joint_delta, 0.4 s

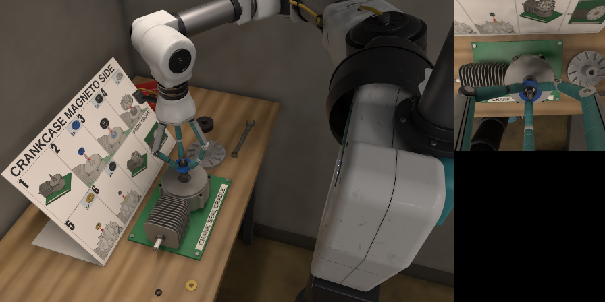R joints 73 62 -80 121 -100 90 -2, 384 -213 146, 0 -1 -100, -50 -87 1, 27, tips 0 -17 197, 17 11 198, -19 10 199. Torso joints 433. Base. Camera 81 346 815, 23 -67 -71, -94 -33 0

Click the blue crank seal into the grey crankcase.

R490499495499488490500485t500523492i469481486m532483486 B500500500
